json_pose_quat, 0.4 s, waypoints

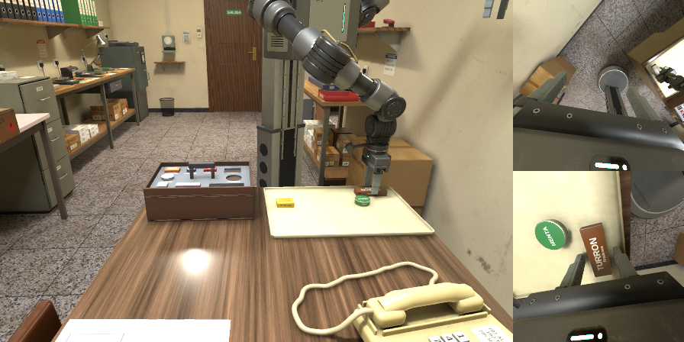R 481 -124 32, 0 0 -100, -83 56 0, 52. L 538 377 567, 0 0 -100, 0 -100 0, 110. Base. Camera 1045 -1031 489, -74 56 -37, 60 80 0
{"right": {"position": [0.481, -0.124, 0.032], "rotation": [0.001, 0.469, -0.883, 0.000], "gripper": 0.052}, "left": {"position": [0.538, 0.377, 0.567], "rotation": [0.000, 1.000, 0.000, 0.000], "gripper": 0.110}, "base": [0.000, 0.000, 0.000]}

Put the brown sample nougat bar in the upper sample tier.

{"right": {"position": [0.481, -0.124, 0.026], "rotation": [0.000, 0.466, -0.885, 0.001]}, "base": [0.000, 0.000, 0.001]}
